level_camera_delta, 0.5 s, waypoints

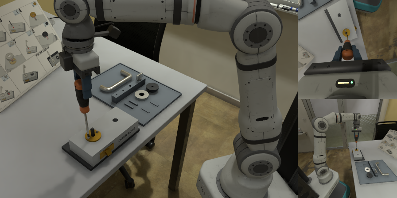R -142 451 591, 0 100 0, 57 0 -82, 31. Base. Camera 691, 3 62 78, 100 -5 0

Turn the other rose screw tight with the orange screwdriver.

R500501500500635500491 B500500500
